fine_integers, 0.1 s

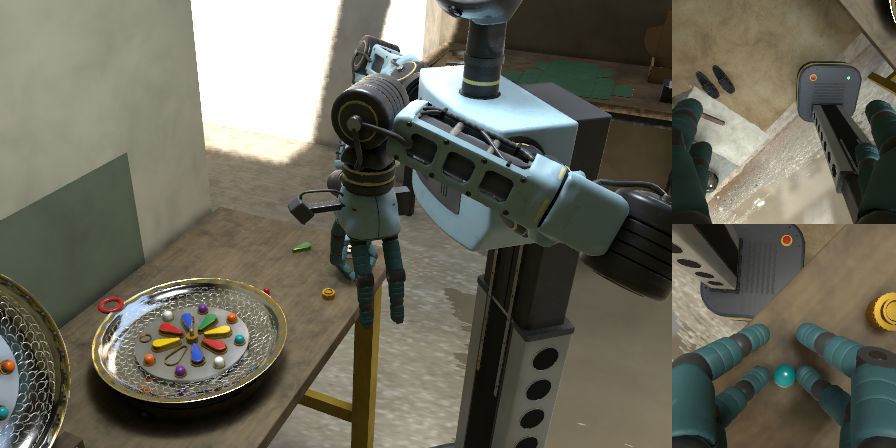R 158 -299 24, -4 44 -90, 100 8 0, 18, tips 18 -18 131, 19 17 131, -19 17 131, -19 -19 131. L 353 324 457, 0 0 -100, 0 -100 0, 112, tips 19 66 131, 19 -66 131, -19 -66 131, -19 66 131. Base. Camera 567 944 919, -24 -83 -50, -96 27 1
15808,-29853,2412,-18822,-20395,-4350,1807,1839,-1761,13072,1857,1666,13103,-1857,1713,13102,-1857,-1920,13062,35264,32351,45742,31408,2,-35,11170,1857,6607,13106,1857,-6611,13103,-1857,-6611,13103,-1857,6608,13104,0,0,0

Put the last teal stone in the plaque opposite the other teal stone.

15847,-29874,2414,-18824,-20402,-4343,1022,1839,-1361,13072,1857,1165,13103,-1857,1212,13102,-1857,-1519,13062,35288,32348,45736,31407,3,-25,11170,1857,6607,13106,1857,-6611,13103,-1857,-6611,13103,-1857,6608,13104,-3,3,1
